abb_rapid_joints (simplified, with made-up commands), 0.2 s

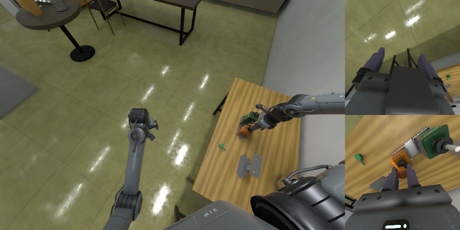R joints -22 116 -42 107 -22 8 -88, 239 -601 873, 1 0 -100, 26 -97 0, 25. L joints 17 -7 -28 97 5 -115 24, 462 31 908, 0 0 -100, 0 -100 0, 94. Torso joints 461. Camera 216 -23 1572, 39 -16 -91, -38 -92 0
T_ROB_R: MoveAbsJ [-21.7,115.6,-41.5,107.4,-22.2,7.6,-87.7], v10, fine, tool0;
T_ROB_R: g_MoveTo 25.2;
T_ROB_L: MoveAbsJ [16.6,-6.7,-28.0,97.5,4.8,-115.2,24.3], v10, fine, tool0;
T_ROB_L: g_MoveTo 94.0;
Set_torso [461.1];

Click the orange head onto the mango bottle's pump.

T_ROB_R: MoveAbsJ [-21.7,115.5,-41.5,107.3,-22.2,7.6,-87.7], v10, fine, tool0;
T_ROB_R: g_MoveTo 46.2;
T_ROB_L: MoveAbsJ [16.6,-6.7,-28.0,97.4,4.8,-115.1,24.3], v10, fine, tool0;
